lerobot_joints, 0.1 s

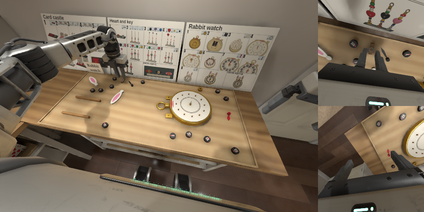R joints 56 77 -40 125 -86 108 -118, 330 -330 180, 0 0 -100, 28 96 0, 110. L joints 80 36 -83 52 -97 85 15, 579 320 49, 0 -1 -100, -2 -100 1, 24. Torso joints 354. Base. Head 10 53. Camera 113 13 438, 59 10 -80, 17 -98 0
{"right_j1.pos": 56.4, "right_j2.pos": 77.3, "right_j3.pos": -39.7, "right_j4.pos": 124.9, "right_j5.pos": -85.7, "right_j6.pos": 108.1, "right_j7.pos": -118.4, "right_grip.pos": 100, "left_j1.pos": 79.5, "left_j2.pos": 36.0, "left_j3.pos": -83.1, "left_j4.pos": 52.2, "left_j5.pos": -96.8, "left_j6.pos": 85.5, "left_j7.pos": 14.8, "left_grip.pos": 22, "t1.pos": 353.9, "forward.pos": 0.0, "left.pos": 0.0, "turn_left.pos": 0.0, "pan.pos": 10.0, "tilt.pos": 53.1}

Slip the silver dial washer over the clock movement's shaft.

{"right_j1.pos": 56.4, "right_j2.pos": 77.3, "right_j3.pos": -39.7, "right_j4.pos": 124.9, "right_j5.pos": -85.7, "right_j6.pos": 108.1, "right_j7.pos": -118.4, "right_grip.pos": 100, "left_j1.pos": 79.4, "left_j2.pos": 36.0, "left_j3.pos": -83.2, "left_j4.pos": 52.4, "left_j5.pos": -96.9, "left_j6.pos": 85.3, "left_j7.pos": 14.9, "left_grip.pos": 22, "t1.pos": 353.9, "forward.pos": -0.1, "left.pos": 0.0, "turn_left.pos": 0.0, "pan.pos": 10.0, "tilt.pos": 53.1}
